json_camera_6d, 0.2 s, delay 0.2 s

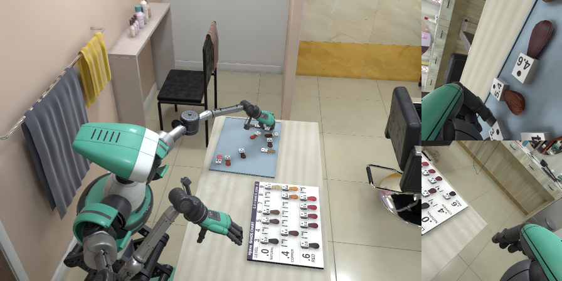R 25 300 1285, 3 79 61, 99 -9 6, 96, tips 15 -12 123, 21 106 124, 4 106 125, -13 107 122, -28 104 102. L 307 -66 2263, 14 40 91, -97 -15 22, 13, tips 15 -27 125, 15 -65 126, 7 -44 74, -10 -40 66, -21 -39 59. Base. Camera 2191, -2 -79 -61
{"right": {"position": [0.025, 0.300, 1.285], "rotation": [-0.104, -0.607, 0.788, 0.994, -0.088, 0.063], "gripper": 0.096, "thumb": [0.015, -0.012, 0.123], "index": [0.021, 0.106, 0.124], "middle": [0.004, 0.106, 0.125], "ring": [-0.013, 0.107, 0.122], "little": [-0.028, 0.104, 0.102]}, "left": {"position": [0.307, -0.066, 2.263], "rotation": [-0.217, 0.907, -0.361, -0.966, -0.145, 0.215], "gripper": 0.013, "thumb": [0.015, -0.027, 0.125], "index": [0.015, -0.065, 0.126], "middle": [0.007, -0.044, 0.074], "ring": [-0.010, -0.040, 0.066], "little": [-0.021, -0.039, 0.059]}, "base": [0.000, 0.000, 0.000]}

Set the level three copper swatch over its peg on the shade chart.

{"right": {"position": [0.025, 0.300, 1.285], "rotation": [-0.104, -0.607, 0.788, 0.994, -0.088, 0.063], "gripper": 0.096, "thumb": [0.015, -0.012, 0.123], "index": [0.021, 0.106, 0.124], "middle": [0.004, 0.106, 0.125], "ring": [-0.013, 0.107, 0.122], "little": [-0.028, 0.104, 0.102]}, "left": {"position": [0.307, -0.080, 2.252], "rotation": [-0.217, 0.907, -0.361, -0.966, -0.145, 0.215], "gripper": 0.000, "thumb": [0.016, -0.041, 0.121], "index": [0.017, -0.051, 0.122], "middle": [0.007, -0.044, 0.069], "ring": [-0.010, -0.040, 0.061], "little": [-0.020, -0.040, 0.055]}, "base": [0.000, 0.000, 0.000]}
